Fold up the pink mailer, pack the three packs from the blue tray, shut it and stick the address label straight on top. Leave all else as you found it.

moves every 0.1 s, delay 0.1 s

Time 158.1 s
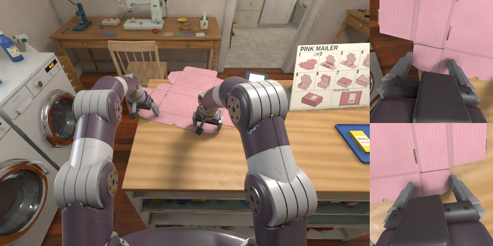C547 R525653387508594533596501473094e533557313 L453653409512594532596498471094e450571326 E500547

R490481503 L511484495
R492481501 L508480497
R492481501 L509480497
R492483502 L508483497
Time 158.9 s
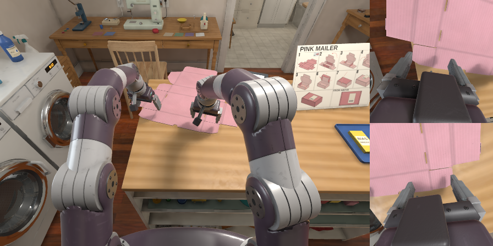C547 R523642388506594534596504474094e534553310 L456643408514594532596496471094e451567323 E500547

R514511495 L486511504
L495504501
R501499498
hold
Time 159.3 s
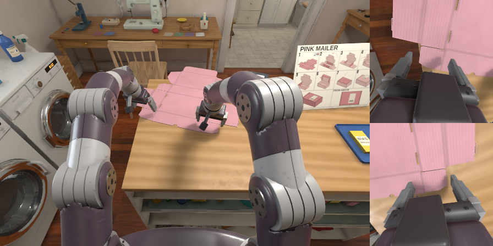C547 R527646386506594534596504474094e536553310 L451647409514594531596496471094e448570325 E500547

hold
hold
R502512500 L502510500500501498500
R504523499500501500500 L503520501500502497500
R503522500 L502521501500502498500
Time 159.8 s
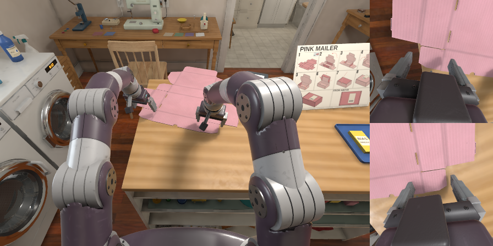C547 R528648387506594534596504473094e536554311 L451649410515594531595495471094e448571326 E500547

R499515500 L502514499
R494507500 L503506498
R490503501 L504501497
R487503502 L504500498
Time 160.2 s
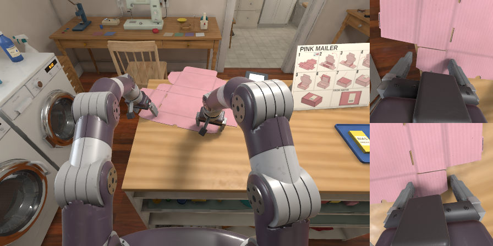C547 R527655387507594534596503473094e535557314 L452655410517594531595493469094e447574328 E500547

R486503503 L504499499
R490503502
R494503501
hold
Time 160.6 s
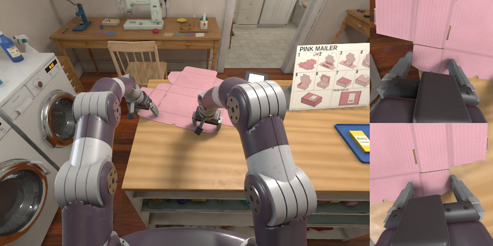C547 R524655388507594533596503472094e533558315 L453655410516593532595494469094e448574328 E500547

hold
R495501501
R495499501 L505500498
R495498501 L505498498
R495496501 L505496497
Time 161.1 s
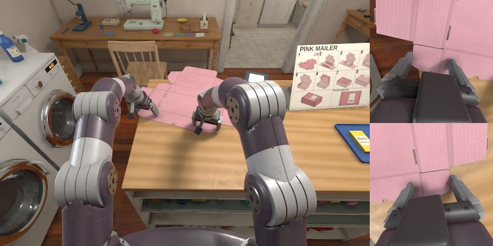C547 R524655388507594533596502472094e533558314 L453655410516593532595495469094e448574328 E500547

R495493501 L505494497
R495491501 L505494496
L505496497
L505499497
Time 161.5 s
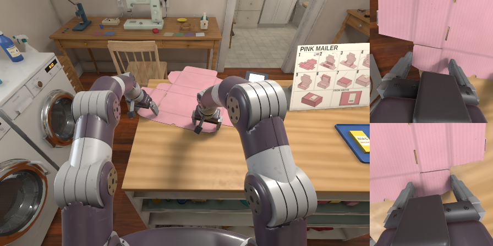C547 R524653388508594533596502472094e533558314 L453653410516593532595495469094e449572327 E500547

hold
hold
R494492501 L506495497
R492486502 L508489496
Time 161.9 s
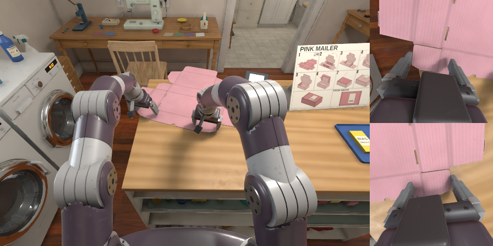C547 R524653388508594533596501472094e533557313 L453652410515593532595495469094e449572327 E500547

R490483503 L510486495
R489483503 L512486495
R487485503 L513488494
R487487504 L514489494
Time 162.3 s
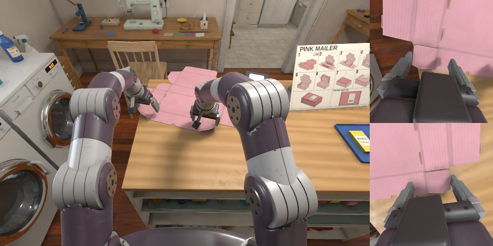C547 R521645389508594533596501472094e532555312 L455645409515593532595495469094e450568325 E500547

R490493503 L510495496
R495498501
hold
hold
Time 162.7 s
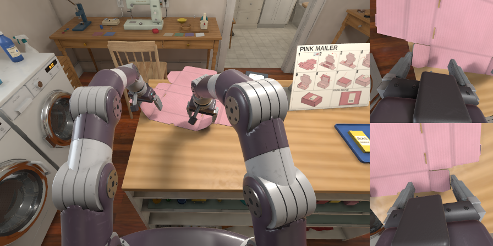C547 R518643390507594533596503473094e531555311 L458643408517594531595494469094e451568324 E500547

hold
hold
R506497498 L495496501500499501500
R512497496 L488496503501499503500
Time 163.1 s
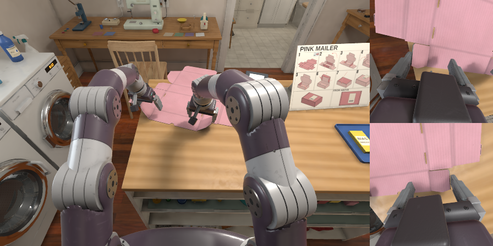C547 R519642389506594534596503473094e532555311 L458643408516594531595494469094e451568324 E500547

R518505493 L482504505501499503500
R521513492 L480513505
R514511495 L487511503
hold
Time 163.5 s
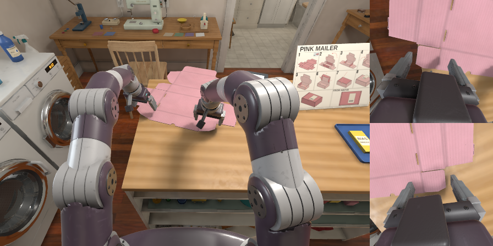C547 R526646387506594534596504473094e535554310 L450647410514594532595496470094e448570326 E500547

R501499498 L500498499
L500498499500500500500
hold
hold
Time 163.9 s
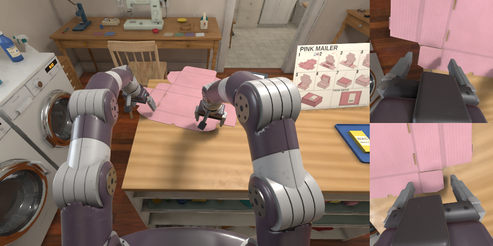C547 R526646387506594534596504473094e536554310 L450647411514594532595496470094e448571326 E500547

R495512501500501500500 L506507500500501500500
R491523501 L510514500500502500500
R489518502501501500500 L512511498
R488503503 L512501496
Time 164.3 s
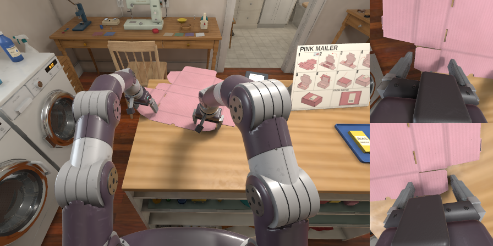C547 R524653388507594533596503472094e534557313 L453651411514594531595496468094e449573327 E500547

R487486502 L511489494
R484474504500500501492 L513485493500500499492
R483476505 L514486494499500499500
R484483505500499501491 L514487495499500499489
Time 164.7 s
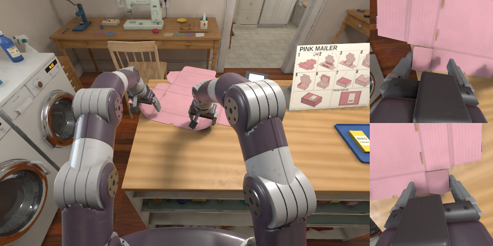C547 R518645390507594534596503471086e531556313 L458645410514594532595497469087e452569325 E500547

R485488505 L515489495
R485490504501500501491 L516491494500501499491
R487492503501499502500 L514492494500501498500
R489495502502498503492 L512495495499501497492
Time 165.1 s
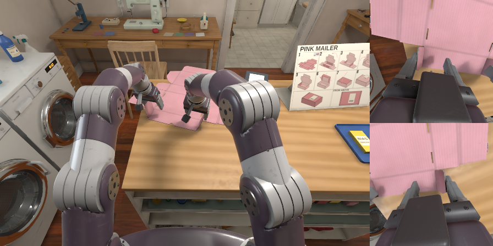C547 R511641392506594534596504471069e528557312 L464641407516594532595495468069e454566323 E500547

R490499501503498505500 L510499495499502495500
R491503501503498506491 L509502496500503494491
R491506502503497506500 L509505496499503494500
R491508502503497506492 L510507496499503493492
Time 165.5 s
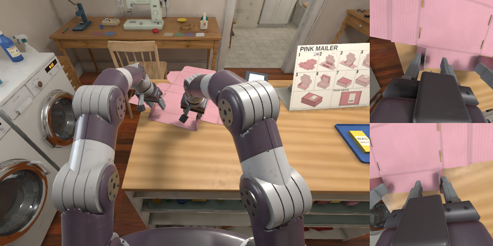C547 R508642393499593538596511474052e529557312 L468642406523593530593489465052e454566323 E500547

R490508502504497507500 L511508495499503492500
R488508502505497508500 L511508494499503491500
R488509501505496508500 L511510494499503491500
R490511501504496508500 L509511495500503492500
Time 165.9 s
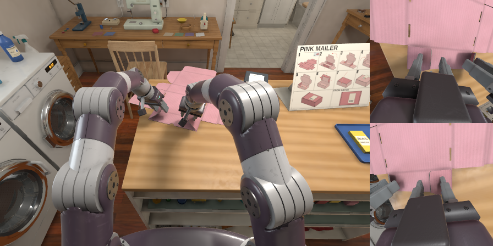C547 R503646394488589543595523480044e529557312 L472646404535590528590477462044e453568324 E500547

R493510501503497507500 L507511496500503493500
R496506500502498504500 L505506497499502495500
R499487499500500500500 L502487499500500500500
R502465499498502497500 L499466499501499504500
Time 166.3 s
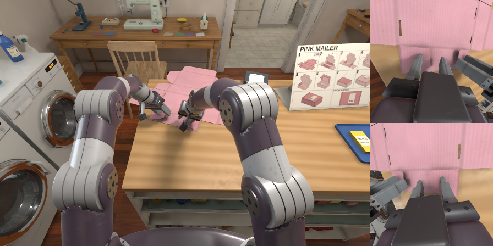C547 R500647394480587545594530484044e530558312 L475648403542587526586470459044e452569324 E500547

R505455496497503495500 L497456499501498506500
R509458494497503494500 L492458500500497507500
R521472489496504492500 L479473502500496509500
R533489483494504490500 L465488504500496510500
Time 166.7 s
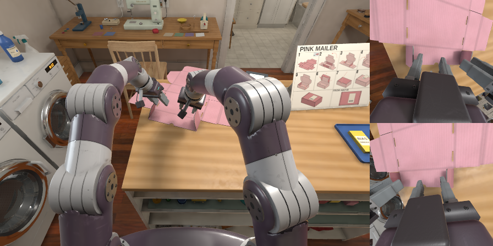C547 R505631392490590542595521479044e531552307 L470632404532591528591480463044e452563321 E500547

R538498479493504491500 L458498504500496511500
R540502477493504491500 L456502504500496511500
R541504476493504491500 L456504503500496511500
R538504478494504491500 L459505503500496511500
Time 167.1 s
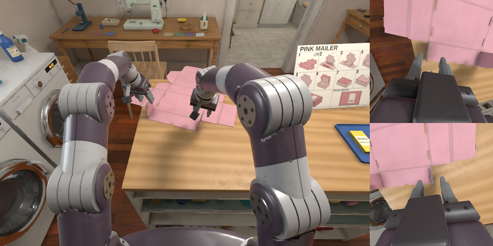C547 R519632384502594534596508473044e534549304 L454632406518594529594492467044e449563321 E500547

R524502486496503494500 L475502502
R509500494 L491500500501499503500
hold
L501499499
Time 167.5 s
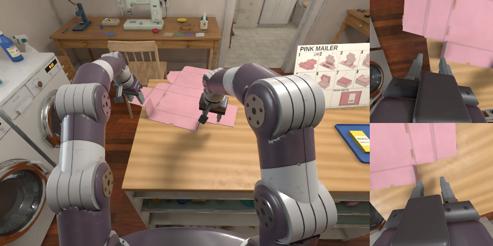C547 R527633380509595530595501470044e537547301 L445633406510595530595500470044e447564322 E500547

hold
hold
R501499498
R501498498
hold
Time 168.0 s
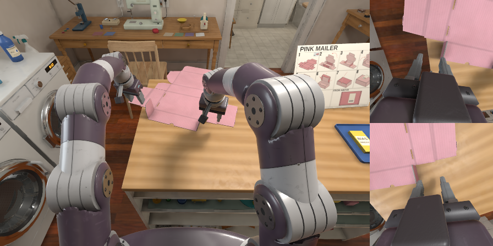C547 R527633379509595530595500470044e537547301 L445633406509595530595500470044e447564321 E500547

hold
hold
R479502506 L518503495
R461507513500501500500 L535509491
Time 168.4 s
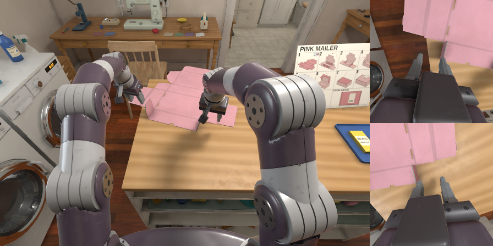C547 R526632380509595530595500470044e537547301 L446633406509595530595500470044e447564321 E500547

R468521516 L530522497500501500500
R484533515 L517531505
R495525509 L507523506
R499509502
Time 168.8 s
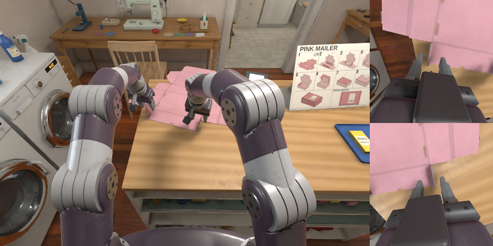C547 R515643386510595529595499469044e529555310 L457644406509595530595500469044e452566322 E500547

L500498498501500500500
hold
L500499499
R501500501500500500460 L501500500500500500460
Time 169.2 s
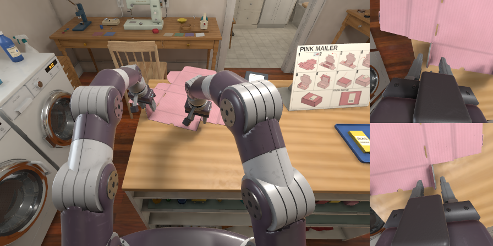C547 R515643387510595530595500469044e529556311 L456644407509595530595500469044e452566324 E500547

R501499500500500500460 L501499499500500500460
R500499499500500500460 L500498499500500500468
R500499498500500500486 L500499498
hold
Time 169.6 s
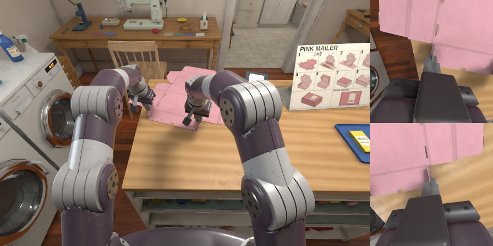C547 R515643387509595529595500469002e529556311 L457644407510595530595500469002e452567323 E500547

hold
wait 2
R507499491500497500500 L504498485500496501500
R513498482500493500500 L509498469500492501500
R516498477500492499500 L512497461500491500500
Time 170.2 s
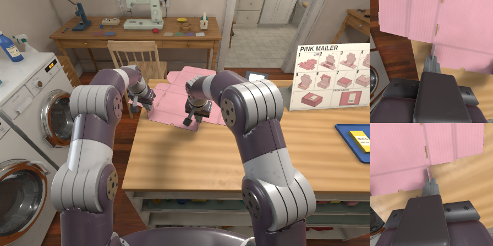C547 R516643385508595530596501471002e530555309 L457644404509595530596500470002e453564321 E500547

R515498478500492499500 L512497462500491500500
R514498480499492499500 L511498464499491500500
R514498480499492500500 L511498464498492500500
R514498479500492500500 L511497464499492500500
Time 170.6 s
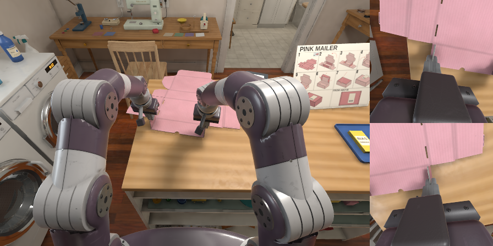C547 R522643377505595531599500483002e534549303 L462644389505595532598501483002e456554310 E500547

R514498479500492499500 L512497463499491500500
R514498479500492499500 L511498462499491500500
R513499481500493500500 L510498466499491500500
R508501488500496499500 L506501479
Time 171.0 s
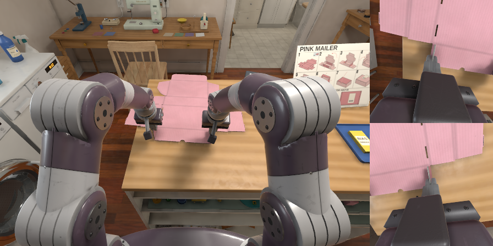C547 R528642367500595531600501496002e540544295 L468643371501595532600500496002e459545296 E500547

R504503495500498499540 L502503493498498500540
R501503500500499499540 L499503499499498500540
R500500501500500499527 L499501499499499501527
hold
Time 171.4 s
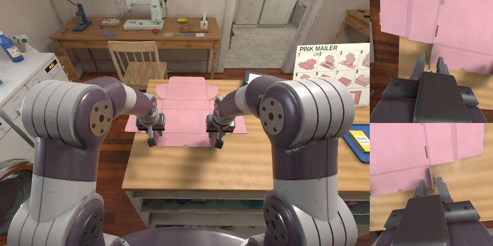C547 R530644365500595531600500499042e540544295 L469644368500595532600500499042e459545296 E500547

R500495498 L500496498
R500480495 L499480496
R501465496500500500540 L498465496500500499540
R505469513502500501540 L496469512501500499540
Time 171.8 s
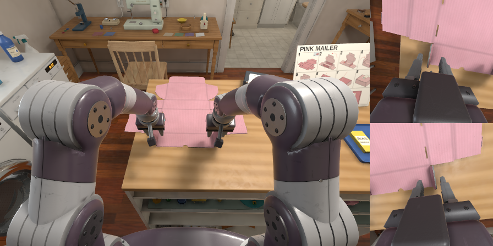C547 R530640365501595531600500499044e540542292 L468640367499595531600501499044e459544293 E500547

R508482534503500501520 L493482534503500499520
R510494547502500501500 L492494547503500499500
R510498549502500501500 L492498549503500499500
R510498547503499501500 L492498548503500499500
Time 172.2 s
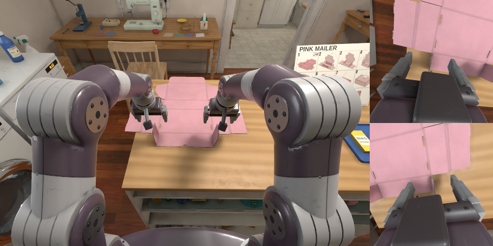C547 R534631379499594533600501499094e542546301 L465632382501594534600499499094e458547302 E500547

R510498546504499501500 L491497546504500499500
R510497546504500501500 L492498546504500499500
R510498547504500500500 L492498547504501499500
R510498547504500501500 L492498548504501499500
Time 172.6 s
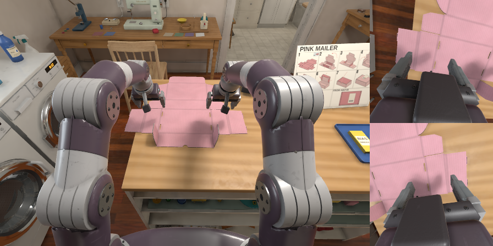C547 R537631397497593536600503500094e543553311 L462631400502593537600498499094e457555313 E500547

R509499544504500501500 L492498544
R506499526 L495499527503500500500
R502499508
hold
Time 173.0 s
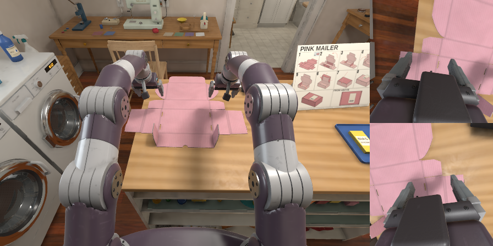C547 R541631414496592539600504501094e545565322 L459632416504592539600497498094e455568324 E500547

hold
hold
hold
R500500501 L500500501
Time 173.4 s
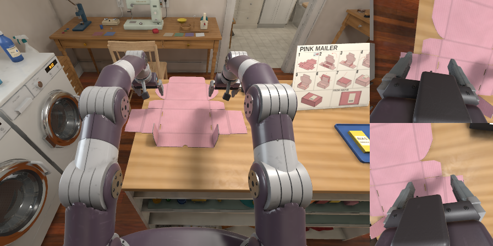C547 R541631415496591540600504500094e545565323 L459631417503591541600497498094e455568325 E500547

hold
hold
R500499499
L500499499
hold
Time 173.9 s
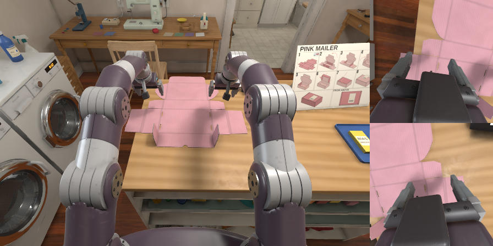C547 R541631415496591541600504500094e545566323 L459631418503591541600497498094e455569325 E500547

R499510503502500500500 L500510504501500500500
R499529511504500500500 L502528512504501499500
R499544515505501500500 L503543516505501499500
R498549513505501500500 L503549514504501499500
